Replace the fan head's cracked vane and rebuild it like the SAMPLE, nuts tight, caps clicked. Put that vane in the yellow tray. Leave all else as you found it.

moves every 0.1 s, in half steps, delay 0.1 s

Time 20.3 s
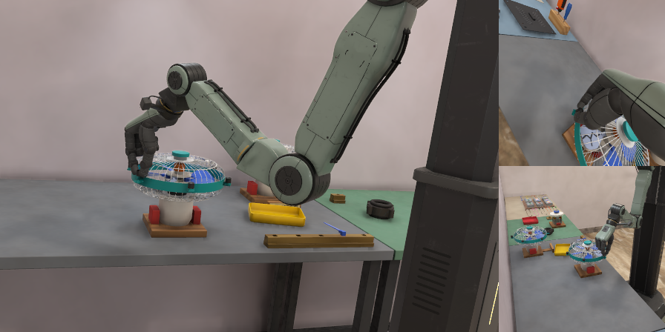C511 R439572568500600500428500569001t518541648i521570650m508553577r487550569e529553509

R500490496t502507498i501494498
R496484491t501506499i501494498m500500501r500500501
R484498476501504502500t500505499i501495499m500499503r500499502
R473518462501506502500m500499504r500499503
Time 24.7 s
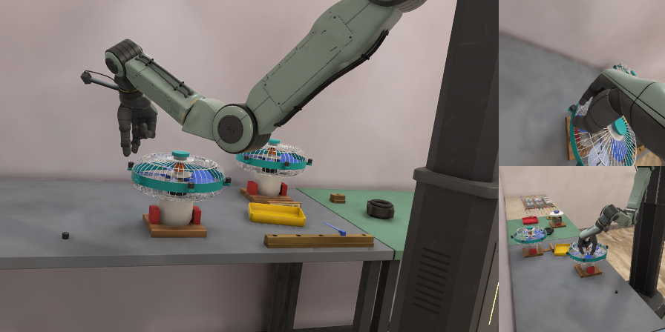C511 R429565595500600500521500598016t519531649i521581650m508552590r486548579e498534525

hold
hold
hold
R495518503
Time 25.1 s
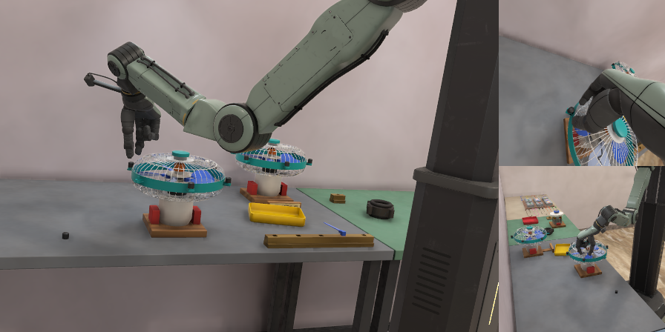C511 R430566597500600500524500597016t519531649i521581650m508552590r486548579e499534525

R490534507t501503500i500499500
R488536508500502500500t500506500i500495500
R490530507
R495518503t500505500i500495500
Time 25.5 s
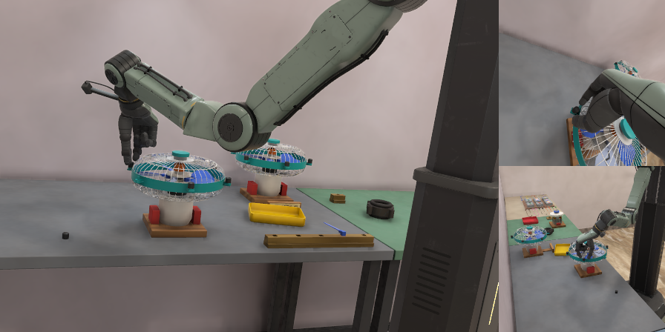C511 R428572598500600500524500597013t520534649i521580650m508552590r486548579e498533526

Rt500505500i500495500
Rt500505500i500495500
Rt500505500i501495500
Rt500505500i500500499
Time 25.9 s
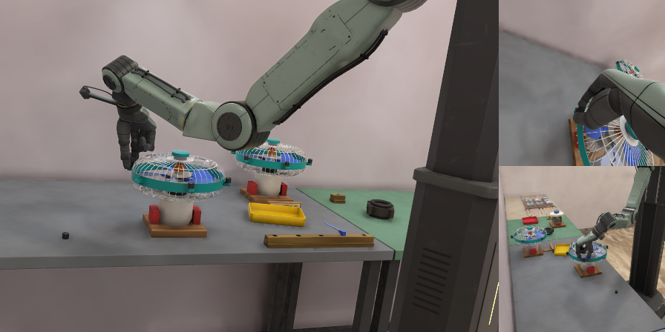C511 R428574599500600500524500597004t520540649i521575651m508552590r486548579e498533526

Rt500505500
Rt500501499i500497499
R500500500t501506497i502489498m500500498r500500499
Rt501512495i503482495m500499496r500500496
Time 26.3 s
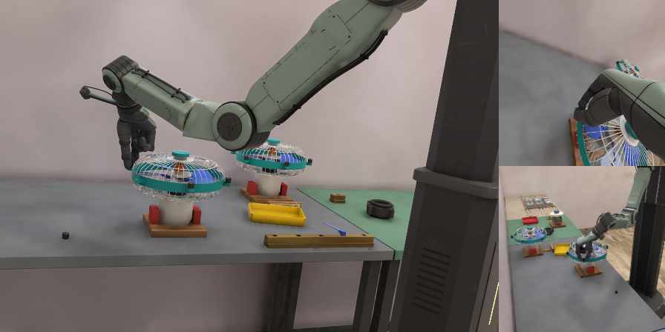C511 R428574598500600500524500597001t520544649i521575650m508552590r486548579e498533526

Rt501517494i503479493
R500496500i503481494m500500496r500500496
R499492498t502517494i503482494m500500496r500500497
R501488497m500500496r500500497
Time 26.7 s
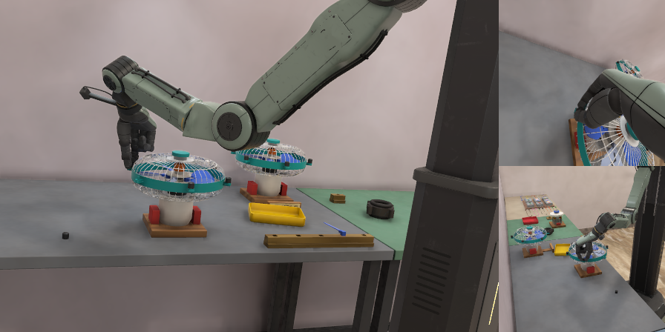C511 R428574599500600500524500597000t519544648i521572650m508552586r486549575e498533526

R502486499m500500496r500501497
R502488499m500500496r500501497
R500492500
R498496501m500500496r500501497
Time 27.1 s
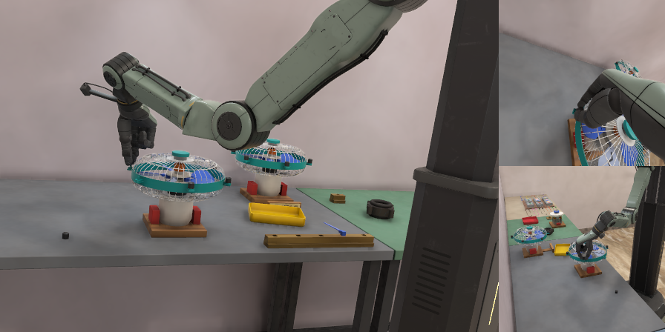C511 R428572599500600500524500597000t519545648i521572650m508552581r486549572e497533526

hold
hold
Rm500502499r500501498
R500498500t502515495i502484494m500502499
